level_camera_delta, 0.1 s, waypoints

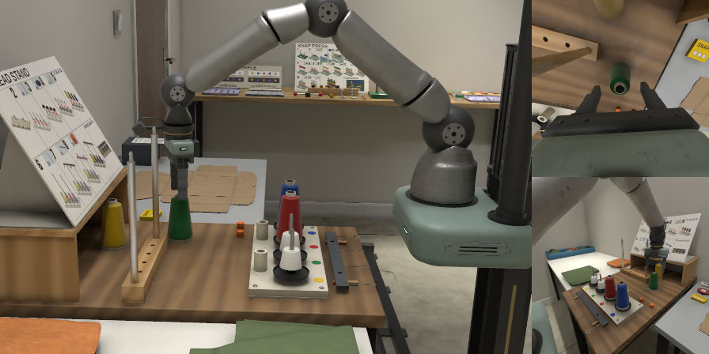R -186 432 1438, 0 100 -1, -31 1 95, 72. Camera 1353, 1 27 96, 100 -2 0

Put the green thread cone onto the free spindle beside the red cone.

R500539500500500500500
